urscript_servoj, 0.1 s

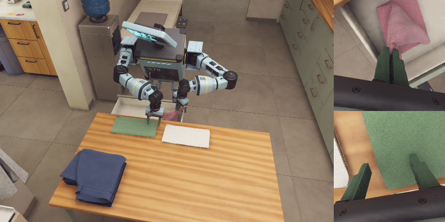R joints 127 -2 -100 65 -90 84 -115, 586 41 845, 14 -8 -99, 4 -100 8, 62. L joints 118 54 -89 129 -91 78 -145, 409 175 837, 1 -20 -98, -64 -75 14, 3. Torso joints 330. Base. Camera 1671 326 2033, -71 -13 -69, -17 98 0
servoj([2.2178, -0.0340, -1.7479, 1.1427, -1.5769, 1.4609, -2.0079]) # right
rq_move(112) # right
servoj([2.0550, 0.9417, -1.5562, 2.2430, -1.5931, 1.3695, -2.5394]) # left
rq_move(249) # left
set_torso([0.330])
set_base([0.000, 0.000, 0.0000])

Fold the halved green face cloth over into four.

servoj([2.1937, -0.0738, -1.7430, 1.0409, -1.5466, 1.4879, -2.0758]) # right
rq_move(133) # right
servoj([2.0549, 0.9415, -1.5559, 2.2422, -1.5919, 1.3690, -2.5428]) # left
rq_move(255) # left
set_base([0.000, 0.000, 0.0001])
